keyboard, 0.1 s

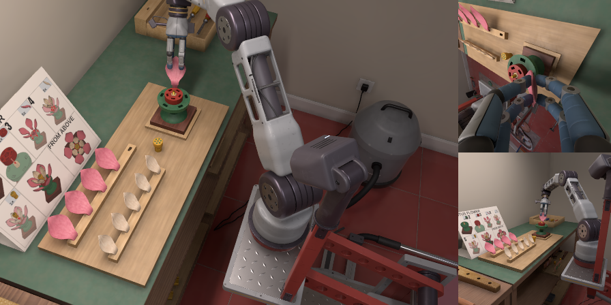R -83 959 1121, -1 87 -50, 1 50 87, 0, tips 18 -9 146, 18 7 146, -18 7 146, -18 -9 146. Base. Camera 1147, 7 78 62, 100 -9 0

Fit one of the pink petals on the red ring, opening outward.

> f2
